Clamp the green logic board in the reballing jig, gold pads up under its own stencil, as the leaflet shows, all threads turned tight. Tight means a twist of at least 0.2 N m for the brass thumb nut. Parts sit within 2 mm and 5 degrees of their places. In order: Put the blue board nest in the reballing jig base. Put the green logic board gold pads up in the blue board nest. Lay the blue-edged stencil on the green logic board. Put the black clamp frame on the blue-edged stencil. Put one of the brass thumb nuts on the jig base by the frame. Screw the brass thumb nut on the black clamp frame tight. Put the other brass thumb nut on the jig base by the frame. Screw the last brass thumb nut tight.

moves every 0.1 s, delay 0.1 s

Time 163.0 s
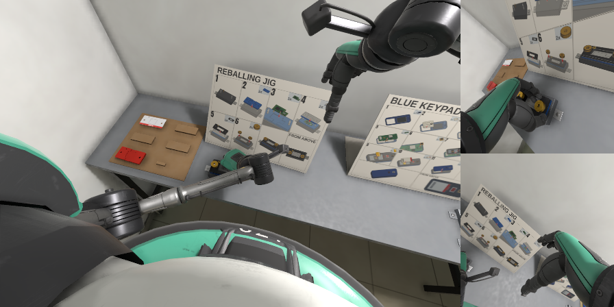C558 R551565325500600500524500597096t515488623i521606624m504606625r487607622l472604602e617537257 L508650324500600500557500418032t515477624i524429625m506430625r490460566l478460559e443595272

Li500505500m500505500
Lt500497501i499500500m501500500
Lt500500499i499503499m500502499
Lt502485495i499511497m500508497r500500498l501500499
Lt503475490i498516495m499514495r500500497l501500497
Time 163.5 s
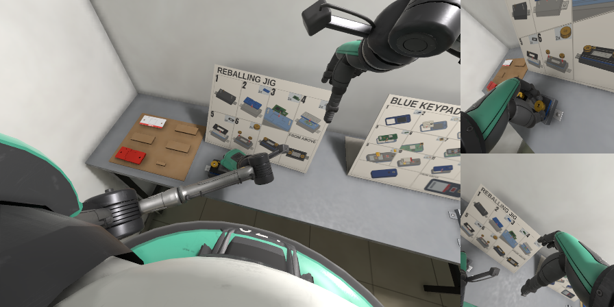C558 R551565325500600500524500597096t515488623i521606624m504606625r487607622l472604602e617537257 L508650325500600500556501417018t515469624i524436625m506435625r490460565l479460559e443595272

Lm499513495
L500499500500508500500t502476491i498515495r500500497
L500499500500518500500r500500497l500500498
L499499500500532500500l500500498e465490510
L499500500499546500500t502477491i497512496m500510496r500500497l500499498
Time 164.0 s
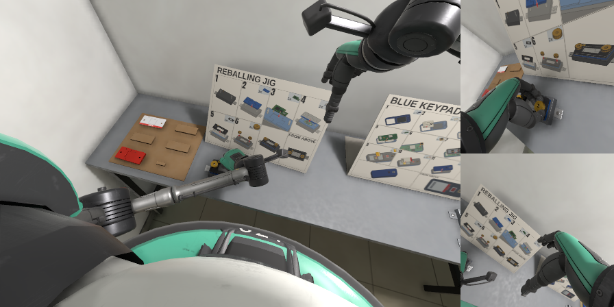C558 R551565325500600500524500597096t515488623i521606624m504606625r487607622l472604602e617537257 L508650325500600501532501405015t515468624i525438625m505437625r490460561l479460555e435593274

L499500500499553501500
L499500500499555500500t503475490i497513495m500511495r500499497l500499498e452471519
L498500500499555500500t503474489i498515495m500512495l500499498
L498501500499554500500t504473489e468463526
L499501500499551500500t503474490r500499498l500499498
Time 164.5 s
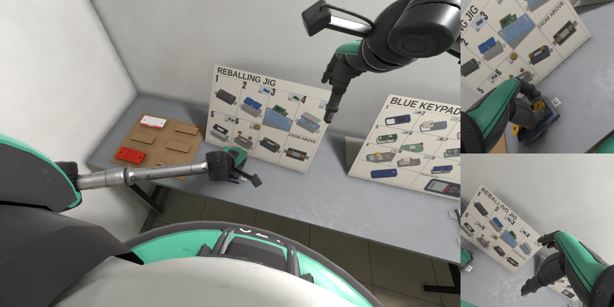C558 R551565325500600500524500597096t515488623i521606624m504606625r487607622l472604602e617537257 L508650324499600501437500422015t515467623i525438625m505437625r490459557l478459552e413578285

L499501500498547500500t503475490i497513495
L499501500498543500500t503477491m500511496r499499499
L499500500498537500500t503478492i497512496m500510496r499498499
L499500500499533500500t503479492i497511496
L499500500499532500500
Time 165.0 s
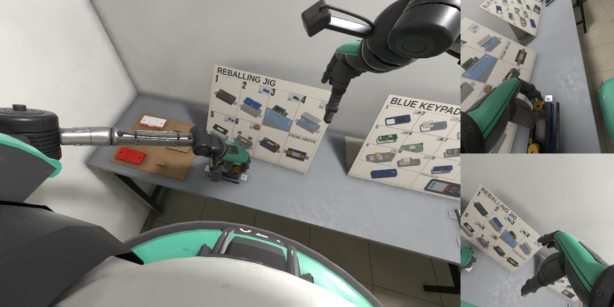C558 R551565325500600500524500597096t515488623i521606624m504606625r487607622l472604602e617537257 L507650324500600501401500486015t514467623i524438625m505437625r490457556l478458551e413561300

L499500500499533500500t503480492
L499500500498535500500t503479492i498513496
L500499500498537500500
L500499500499543500500t503477491i498514495m501511495e531505511
L500499500499550500500
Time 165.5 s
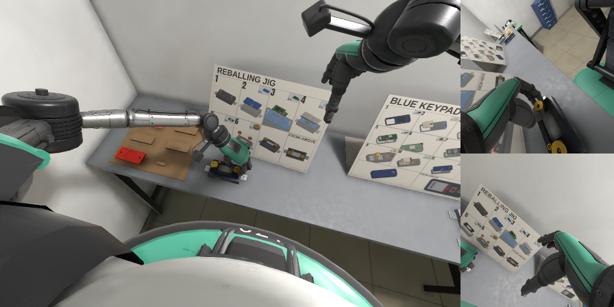C558 R551565325500600500524500597096t515488623i521606624m504606625r487607622l472604602e617537257 L507650325500600500414500552015t515467623i525438625m505437625r490457556l478458551e424562306

L500499500500554500500t503481493i497511496m501509496
L500499500500555501500t503479492i497512496m500511496e554499512
L500498500500555501500t503484495i497509497m500508497
L500498501500554501500i498509497
L500498501500554501500t503481493i498511496m500509496
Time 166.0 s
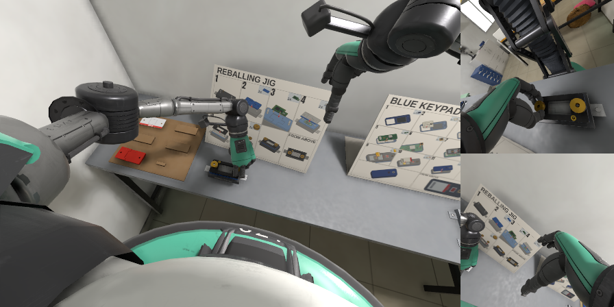C558 R551565325500600500524500597096t515488623i521606624m504606625r487607622l472604602e617537257 L507651325501600500499500600016t515468624i524438625m506436625r490457556l478458551e451562310

L501498501500554501500t502483494i498509497m500508497e543492499
L501498500500554501500t502481493i498511496m500509496
L500498500500554501500t503477491i497513495m500511495
L500498500500545501500t503474490i497515495m499513495
L500498500501533501500t503474489m499513494e509491502
